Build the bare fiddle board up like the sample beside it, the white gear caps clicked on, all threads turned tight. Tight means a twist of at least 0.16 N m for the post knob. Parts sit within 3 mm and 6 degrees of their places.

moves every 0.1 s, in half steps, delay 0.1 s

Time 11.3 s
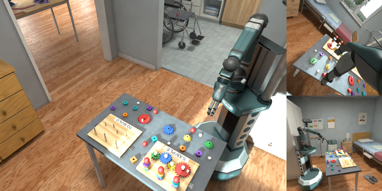C542 R597696439501600500439500421096t515488623i521606624m504606625e663618532

hold
R500498500
R500492500e500492500
R500484500e500484500
R500476500e500476500
R500470500e500468500
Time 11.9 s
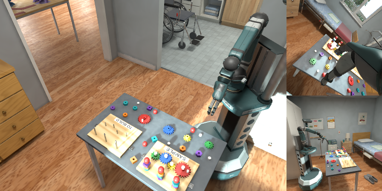C542 R597694439501600500439500421096t515488623i521606624m504606625e663616532

R500462500e500460500
R500456500e500456500
R500450500e502456501
R500448500e501458503
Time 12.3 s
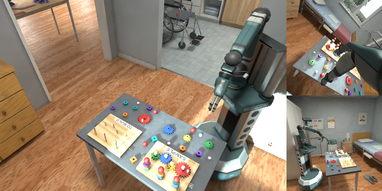C542 R597686439501600500439500421096t515488623i521606624m504606625e663608532

R499450502e501458503
R499456502e500458500
R500458500e500456500
R500458500e500456500
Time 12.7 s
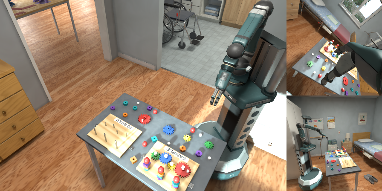C542 R597676439501600500439500421096t515488623i521606624m504606625e663599533

R500456500e500456500
R500456500e500456500
R500454500e500456500
R500458500e500456500
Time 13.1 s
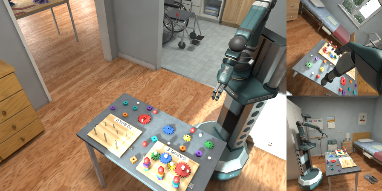C542 R597666439501600500439500421096t515488623i521606624m504606625e663590532

R500456500e500456500
R500458500e500456500
R500458500e500458500
R500460500e500458500
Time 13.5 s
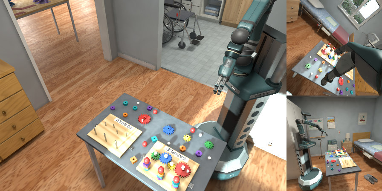C542 R597657439501600500439500421096t515488623i521606624m504606625e663581532

R500456500e500458500
R500456500e500458500
R500458500e500458500
R500462500e500458500
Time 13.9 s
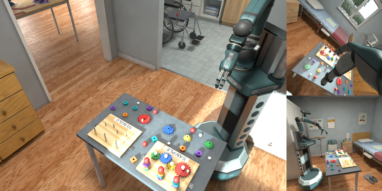C542 R597648439501600500439500421096t515488623i521606624m504606625e663572533

R500458500e500458500
R500458500e500458500
R500456500e500458500
R499460502e500458500
